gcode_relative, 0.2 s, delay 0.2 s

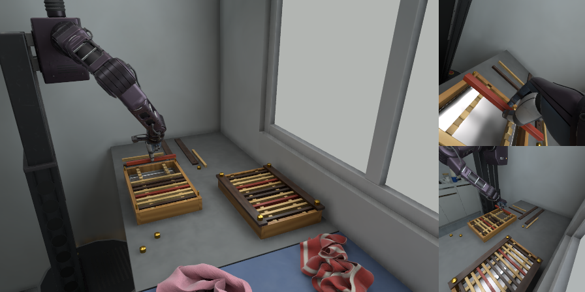R 276 -236 108, 2 5 -100, 16 99 5, 0, tips 13 29 105, 13 48 105, 5 37 55, -8 33 50, -17 32 46. Base. Camera -52 -1330 614, 47 80 -38, 86 -51 -1

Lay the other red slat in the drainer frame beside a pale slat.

G91 G1 X-0.6 Y-6.3 Z-11.4 A0.0 B0.0 C0.0 S0.0
